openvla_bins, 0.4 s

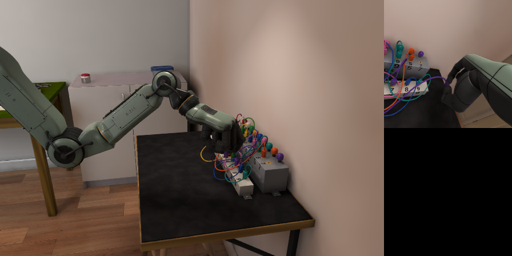R 99 76 833, 24 93 27, 87 -8 -49, 0, tips 23 42 128, 26 67 131, 8 54 75, -14 52 67. Base. Camera 529, 0 -93 -38

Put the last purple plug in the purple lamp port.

150 114 140 175 160 120 0 128 130 127 128 126 127 128 128 128 128 128 128 128 128 128
